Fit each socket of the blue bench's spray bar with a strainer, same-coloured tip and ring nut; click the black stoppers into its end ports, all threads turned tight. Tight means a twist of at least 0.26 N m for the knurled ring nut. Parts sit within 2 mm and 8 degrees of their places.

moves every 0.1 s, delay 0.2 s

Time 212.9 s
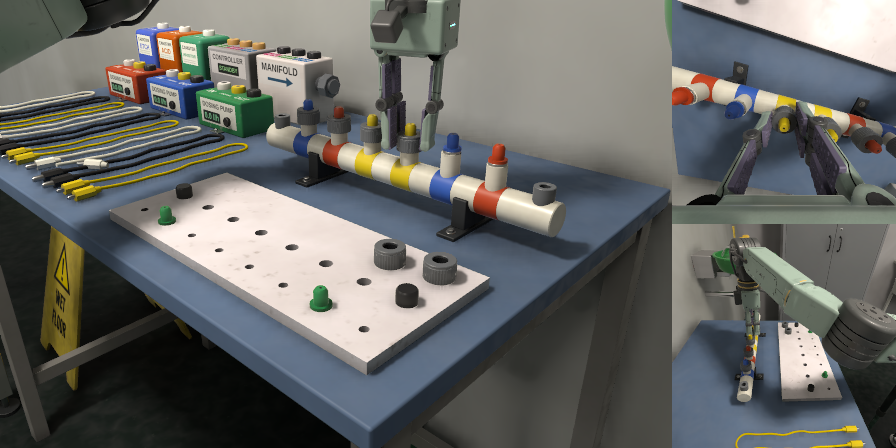C525 R520549421500600500415500553029e432507432

hold
R500500500500502500510
R500500500500502500508
hold
hold
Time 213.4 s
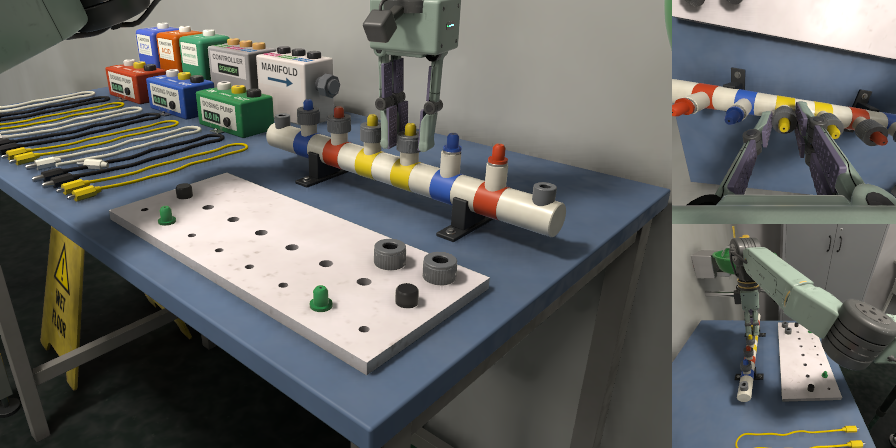C525 R520549421500600500419500559030e432508432

hold
hold
R500485500
R500473499500498500500
R498477491500490500500
R496494482500479500505
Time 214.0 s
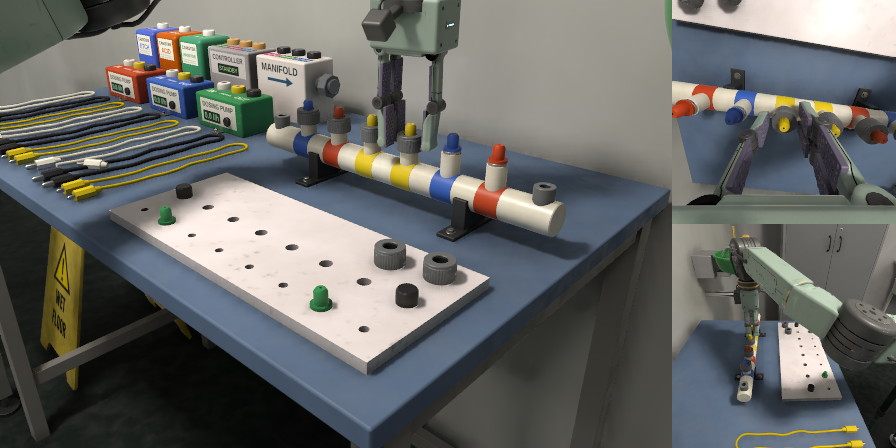C525 R520546421500600500420500560037e433505431

R495506474500465500500
R494510468500454500500
R493512465500449500500
R493514465500448500500
R492515464499447500500
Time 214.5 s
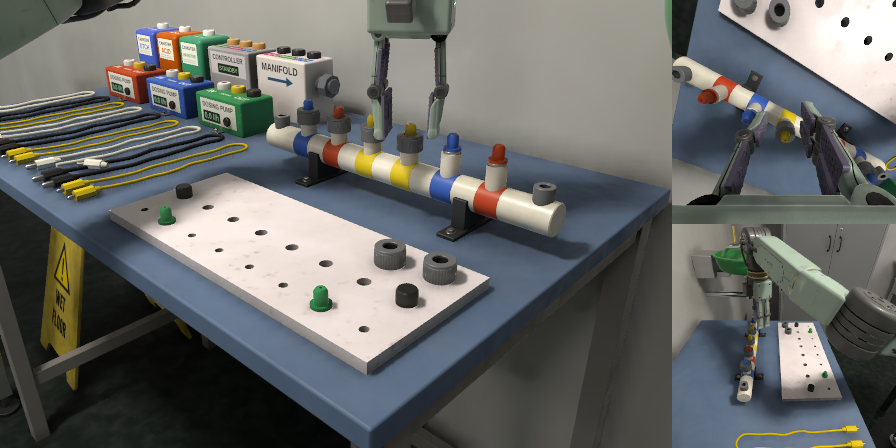C525 R517545409500600501400500510042e431501431

R492514465499448500500
R492515465499448500500e501494497
R493515466499448500500e506504499
R494514469499448500500e507503498
R495512474500450500500e507504498
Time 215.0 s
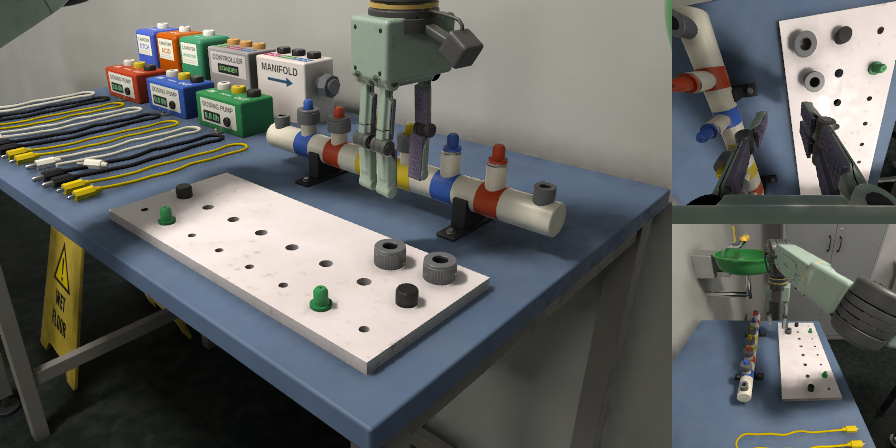C525 R514552393500600501426500433042e431498429

R496509481500458500500e506507499
R498506487499469500500e504506500
R499503493499482500500e502502500
R499500498500494500500
R500500500
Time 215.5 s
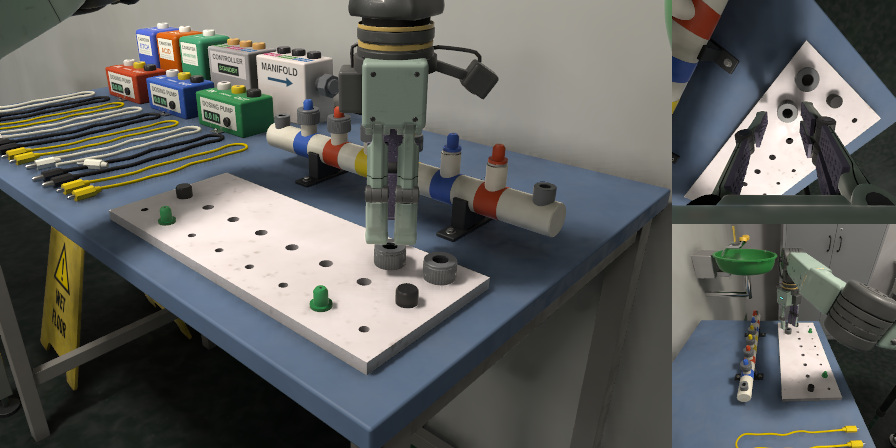C525 R511557381500600500499500400042e435501429

hold
R500501500
R500509500
R500516500
R500517500
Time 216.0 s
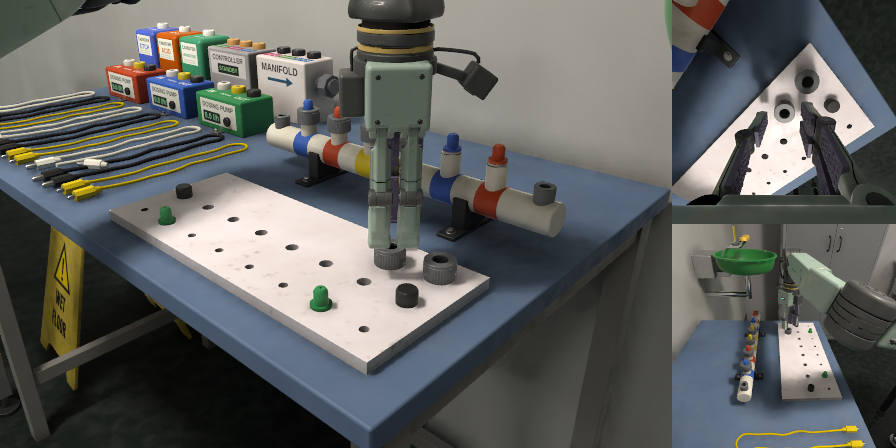C525 R511558380500600500501500400042e435501429

R500512500
R500506500
hold
hold
R500500500500500500480
